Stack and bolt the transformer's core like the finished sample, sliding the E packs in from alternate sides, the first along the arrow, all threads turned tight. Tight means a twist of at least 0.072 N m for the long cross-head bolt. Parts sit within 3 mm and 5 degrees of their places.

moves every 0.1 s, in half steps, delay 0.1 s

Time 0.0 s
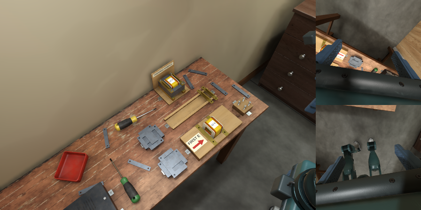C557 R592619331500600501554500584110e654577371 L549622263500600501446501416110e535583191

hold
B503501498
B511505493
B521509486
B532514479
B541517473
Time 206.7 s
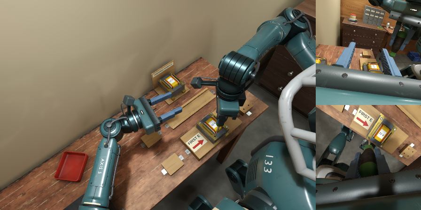C557 R534642328500600500488500599029e584605381 L500637341588505547547500412056e449636241

R502508498500436500500
R500514498500478500500
R500510500
R500506500
hold
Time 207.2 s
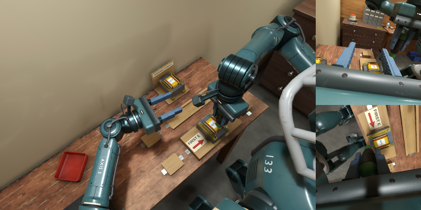C557 R534643328500600500450500587029e582609381 L500637341588505547547500412056e449636241

hold
R500506502500548500500e512484502
R499506506500596500500
R499506506500614500500
R501506506500616500500
R501506506500616500500e520470497
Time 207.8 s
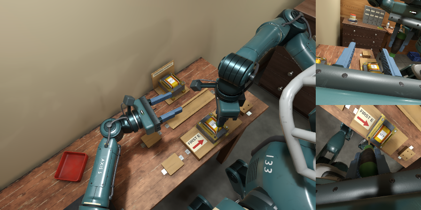C557 R534643329500600500526500597029e586603381 L500637341588505547547500412056e449636241

R501506506500616500500
R503506504500616500500
R504506503502616500500e517466494
R504506501502616500500
R504506501500616500500
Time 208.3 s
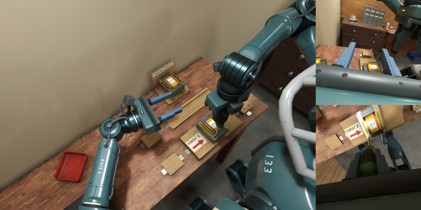C557 R535643330499600501597500523029e590594380 L500637341588505547547500412056e449636241

R504506501500616500500e518464487
R504506499502618500500
R504506497502616500500
R504508497502616500500e513460480
R504508497502616500500e513458476
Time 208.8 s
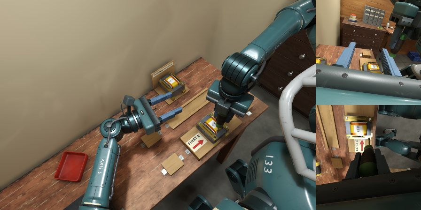C557 R536643330500600501566501425029e595584375 L500637341588505547547500412056e449636241

R501508496502616500500e511460474
R501508496502616500500e508460471
R499508496502616500500e508460469
R499508496502616500500e505460465
R497508496502616498500e503460463
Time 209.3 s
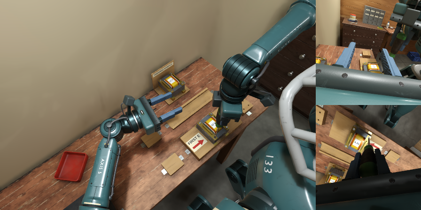C557 R536643328500600501465501406029e597573368 L500637341588505547547500412056e449636241

R496508499502618498500e503460459
R498508498502610498500e503462459
R498500500502568500500
R500494500502518500500
R502492502502458500500
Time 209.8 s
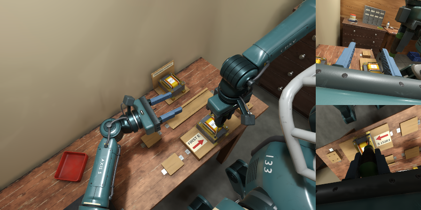C557 R536643328501600501412501453029e599566360 L500637341588505547547500412056e449636241

R504494503500410500500
R503498506498390500500
R503500506498388500500e495538537
R501500506500388500500
R501498504500388502500
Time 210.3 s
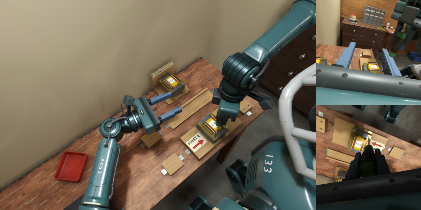C557 R536642329501600502490502401029e597576370 L500637341588505547547500412056e449636241

R499500504498386502500e492540529
R499500506498386500500
R497500504500386500500
R497500504500386500500e488536518
R496500503500386500500
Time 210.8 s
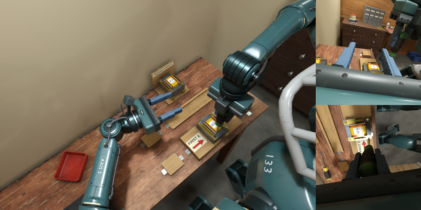C557 R536642330500600502583501445029e594587377 L500637341588505547547500412056e449636241

R494498501500388500500
R494500499498388500500e483534512
R494500499498386500500
R496500499500386502500
R496500499500386502500e483532506
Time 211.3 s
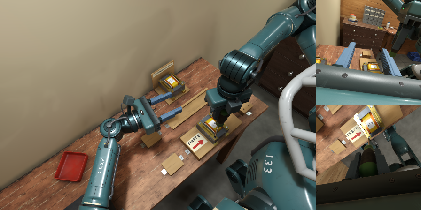C557 R534642330499600500588501548029e589597380 L500637341588505547547500412056e449636241

R496500497500386500500
R497500494500388500500
R499500494500386500500e488514500
R499500494500386500500e496498499
R501500494500386500500
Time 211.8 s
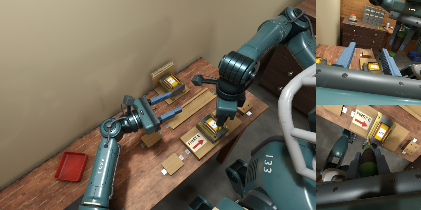C557 R534642329500600500499500600029e585602381 L500637341588505547547500412056e449636241

R501502496500394500500e488522502
R500508498500434500500
R500512498500478500500
R502510500
hold
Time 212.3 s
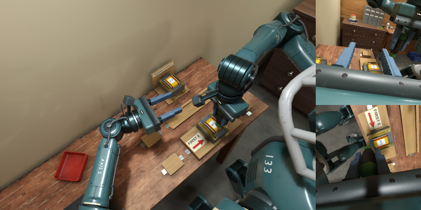C557 R534643328500600500450500587029e584606381 L500637341588505547547500412056e449636241

R500506500500500500500
hold
R500506500500508500500
R499506504500550500500
R499504506500592500500
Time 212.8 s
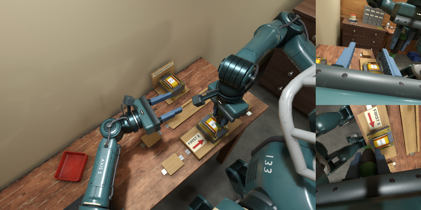C557 R534643328500600500464500593029e584605381 L500637341588505547547500412056e449636241

R499504506500612500500e518472500
R501504506500616500500
R501504506500616500500
R503504506500616500500e519466493
R503506504502616500500
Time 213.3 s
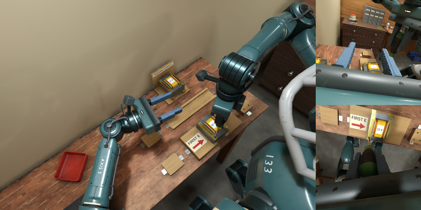C557 R534643330499600500564501577029e589597381 L500637341588505547547500412056e449636241

R503506504502616500500
R504506503500616500500e519466489
R504506503500616500500
R504506501502616500500
R504506499502616500500e514460482
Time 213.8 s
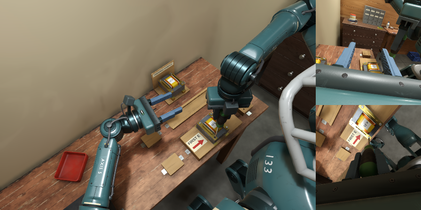C557 R535643330500600500598500480029e593588378 L500637341588505547547500412056e449636241

R504506497502616500500
R504506497502616500500
R504506497502616500500e512458472
R501506496502616500500
R501506496504616499500
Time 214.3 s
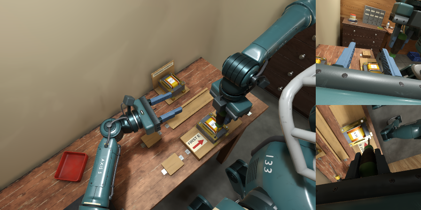C557 R536643329500600501528501404029e597577371 L500637341588505547547500412056e449636241

R499506496502616500500e507458463
R499508496502616500500
R497508496502616498500
R498508498502616498500
R498506498502608498500e502460451
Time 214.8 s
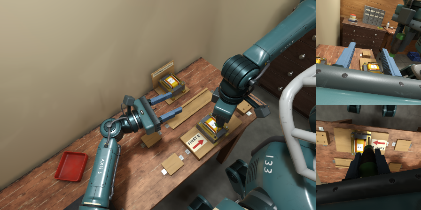C557 R536643328501600500428501430029e599567361 L500637341588505547547500412056e449636241

R498500500502568500500
R500492500502518500500
R503490504502458500500
R504494503502412500500
R503500504500392500500
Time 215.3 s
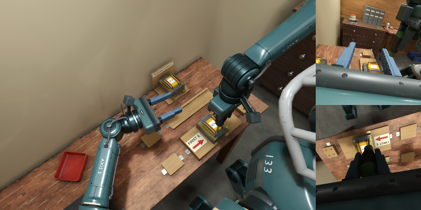C557 R536642328501600502432502426029e599566361 L500637341588505547547500412056e449636241

R503500506498388500500e495540541
R501498506498386500500
R501498506498386500500
R499500506500388500500e490538532
R499500504500388500500
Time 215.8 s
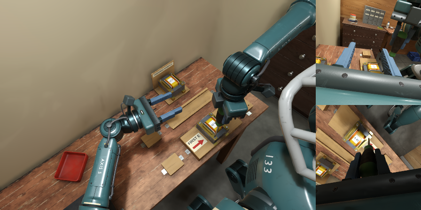C557 R536642330500600502533502406029e597578371 L500637341588505547547500412056e449636241

R498500502498386500500e489538526
R497500504498386500500
R494500503500386502500
R494500501500386502500e486536518
R494500501500386500500
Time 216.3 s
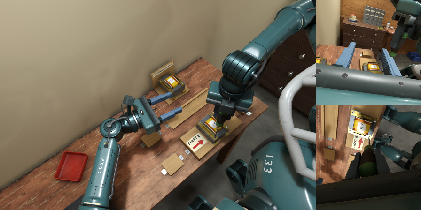C557 R535642330499600501599501485029e593588378 L500637341588505547547500412056e449636241

R494500499500388500500
R496500499500388500500e483532510
R496500499500386500500
R497500496500386500500
R497500494500386500500e482530504
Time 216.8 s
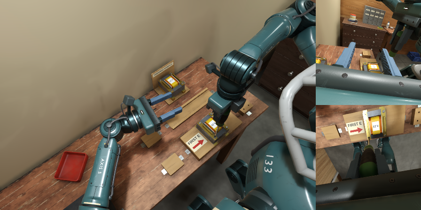C557 R534642330499600500560500580029e588599381 L500637341588505547547500412056e449636241

R497498494500388500500
R499498494500388500500
R501500496500386500500e484528502
R501502496500394500500
R499508496500434500500
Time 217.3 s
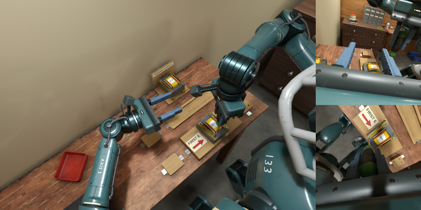C557 R534642328500600500460500592029e583606381 L500637341588505547547500412056e449636241

R500514498
R500512500
R500504502500500500500
hold
hold
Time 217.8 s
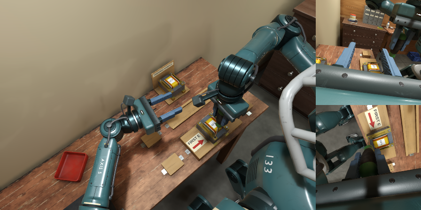C557 R534644328500600500450501587029e583608381 L500637341588505547547500412056e449636241

R500506502500550500500
R499506504500598500500e516474500
R499506506500614500500
R499506506500616498500
R501506506500616500500e518470498
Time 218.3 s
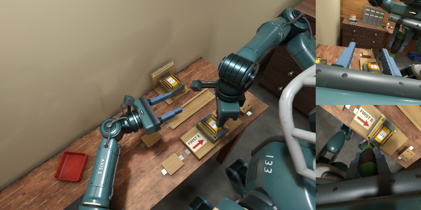C557 R534644329500600500525500597029e586603381 L500637341588505547547500412056e449636241

R503506506502616500500
R503506506502618500500
R503508504500612500500e519468493
R500500500500490500500e498502500
hold
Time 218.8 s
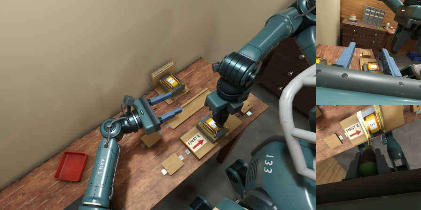C557 R534643330499600500581500558029e589597381 L500637341588505547547500412056e449636241

R498500500
hold
hold
R500486502500492500500
R497472504500480500500
R488454514500456502500
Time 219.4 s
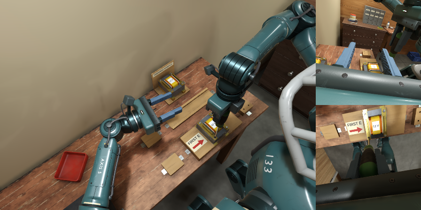C557 R534643330500600500573500569029e589598381 L500637341588505547547500412056e449636241

R477456523500432500500e491496495
R463470539500418500500e493492493
R454486549500412502500e495490493
R456506546500416502500e492502497
R463522539500426502500e488516502
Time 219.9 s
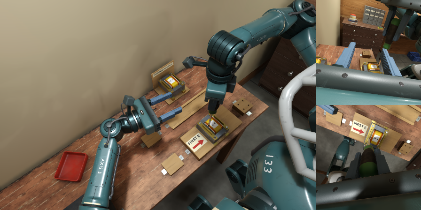C557 R525634339500600500512501599029e586597379 L500637341588505547547500412056e449636241

R477528523500446502500
R491524509500466500500
R498514502
R500506500500496500500
hold
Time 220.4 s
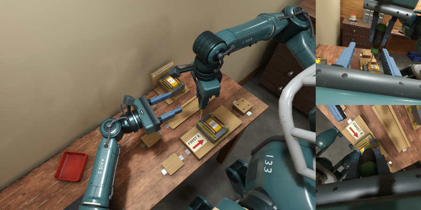C557 R521640344500600499477501597029e585601380 L500637341588505547547500412056e449636241

hold
hold
R502502502502500500500
R502508502
R502510502
R502510500
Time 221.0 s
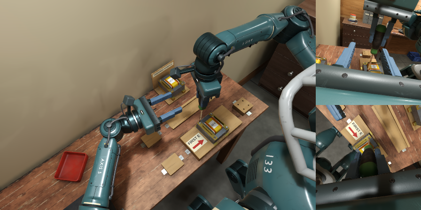C557 R521641344500600500476500597029e585602381 L500637341588505547547500412056e449636241

R500510500
R500510500
R500500500
hold
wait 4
R500500500500508500500
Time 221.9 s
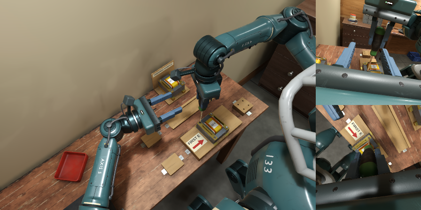C557 R522642344500600500476500597029e585602381 L500637341588505547547500412056e449636241

R500502502502548500500
R501506504502590500500
R501506506500610500500
R503506508500614500500e512478496
R503506506500614500500e513474494
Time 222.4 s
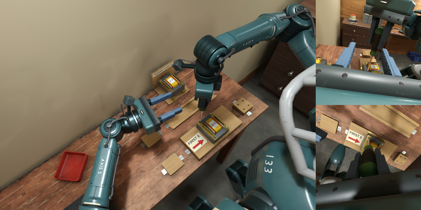C557 R522642345500600501542500591029e587598380 L500637341588505547547500412056e449636241

R504506503500614498500
R504506503502614498500
R504506501500614498500e511474492
R506506501500614498500
R506508499500614500500
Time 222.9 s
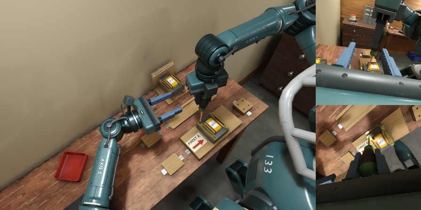C557 R523642346500600501600500505029e590591378 L500637341588505547547500412056e449636241

R506508497500614498500e511472488
R504508497500614498500e508468485
R503508496500614498500e506468483
R503508494502614498500
R503508494502612500500
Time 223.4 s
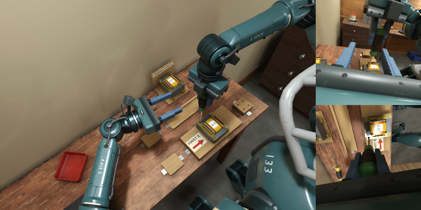C557 R524642345500600501551500414029e593582374 L500637341588505547547500412056e449636241

R501508494500612500500
R499508496500614498500e502468473
R497508494500614498500e500464468
R497508494500614498500e500466468
R495510495500614500500e497466466
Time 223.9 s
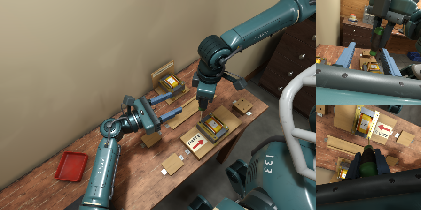C557 R524642344500600501448501414029e594573366 L500637341588505547547500412056e449636241

R496510497500614500500e495468462
R494508497500606498500
R496502499500566498500
R500494500500516500500
R502492500500456502500
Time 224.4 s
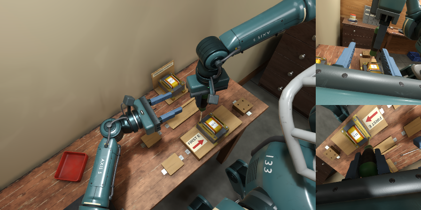C557 R523642344501600500402501480029e593567359 L500637341588505547547500412056e449636241

R504494501500408502500
R504500503498390500500
R504500503498388500500e501532534
R503498504500386502500
R503498506500386502500
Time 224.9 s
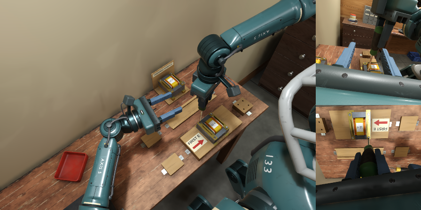C557 R524641344500600500453500412029e594575369 L500637341588505547547500412056e449636241

R501500506500388500500
R499500506500388500500e493532523
R499500504498386500500
R499500504498386500500e494530519
R497500504500386502500
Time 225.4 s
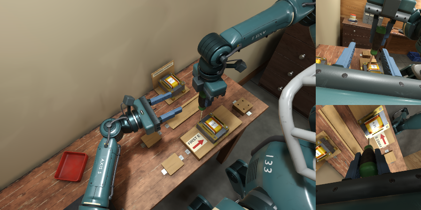C557 R524641345500600501556500417029e592585375 L500637341588505547547500412056e449636241

R494498503500388502500
R494500503500388500500e489528512
R494500503500386500500
R496500499500386500500
R496500499500386500500e489524508
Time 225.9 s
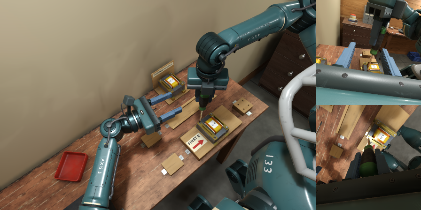C557 R523641346500600501599500511029e589593379 L500637341588505547547500412056e449636241

R496500499500386500500
R496500497498386500500
R495500495498386500500e489524506
R497500494500386502500
R499500494500386502500
